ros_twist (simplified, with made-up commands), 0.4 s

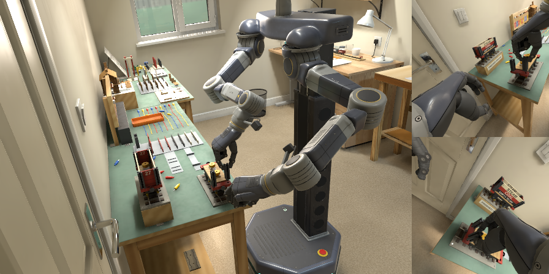R 403 256 137, 0 0 -100, 100 -1 0, 4, tips 15 33 124, 16 59 125, 7 45 62, -10 42 56, -22 42 51. L 431 469 142, 5 -40 -92, -83 49 -25, 29, tips 16 -24 124, 23 -69 125, 6 -69 125, -10 -40 66, -22 -39 59. Base. Camera 692 1175 719, -22 -87 -43, -95 29 -11

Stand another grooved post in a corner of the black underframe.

right_twist: {linear: {x: 0.000, y: -0.002, z: -0.014}, angular: {x: -0.03, y: 0.03, z: -0.08}}
right_gripper: {position: 0.000}
right_thumb: {thumb_x: 0.000, thumb_y: 0.000, thumb_z: 0.000}
right_index: {index_x: 0.000, index_y: 0.000, index_z: 0.000}
right_middle: {middle_x: 0.000, middle_y: 0.000, middle_z: 0.000}
right_ring: {ring_x: 0.000, ring_y: 0.000, ring_z: 0.000}
right_little: {little_x: 0.000, little_y: 0.000, little_z: 0.000}
left_twist: {linear: {x: 0.000, y: 0.000, z: 0.000}, angular: {x: 0.00, y: 0.00, z: 0.00}}
left_gripper: {position: 0.029}
left_thumb: {thumb_x: 0.000, thumb_y: 0.000, thumb_z: 0.000}
left_index: {index_x: 0.000, index_y: 0.000, index_z: 0.000}
left_middle: {middle_x: 0.000, middle_y: 0.000, middle_z: 0.000}
left_ring: {ring_x: 0.000, ring_y: 0.000, ring_z: 0.000}
left_little: {little_x: 0.000, little_y: 0.000, little_z: 0.000}
cmd_vel: {linear: {x: 0.000, y: 0.000}, angular: {z: 0.000}}
